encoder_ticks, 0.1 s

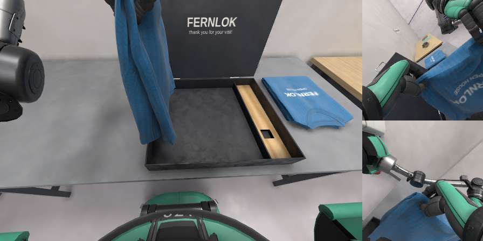R joints 105 37 -56 110 119 -67 -9, 352 49 415, 0 34 -94, -2 94 34, 4, tips 15 42 122, 20 61 126, 4 60 125, -12 57 122, -28 57 110. L joints 95 16 -29 59 97 -100 -41, 564 57 413, 0 -33 -94, -2 94 -33, 5, tips 16 -41 123, 21 -61 126, 4 -60 125, -13 -54 122, -27 -55 109. Torso joints 220. Base. Camera 144 -3 460, 58 -3 -81, -5 -100 1
3238,2468,1412,3303,3403,1287,1941,4,15,42,122,20,61,126,4,60,125,-12,57,122,-28,57,110,3132,2234,1716,2717,3149,913,1579,5,16,-41,123,21,-61,126,4,-60,125,-13,-54,122,-27,-55,109,220,0,0,2048

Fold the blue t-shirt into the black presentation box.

3246,2441,1401,3295,3385,1300,1957,0,18,62,112,20,44,119,5,55,122,-12,55,122,-28,58,110,3127,2251,1726,2725,3156,898,1576,0,18,-64,112,20,-45,119,4,-52,122,-13,-54,122,-27,-56,109,220,0,-13,2048
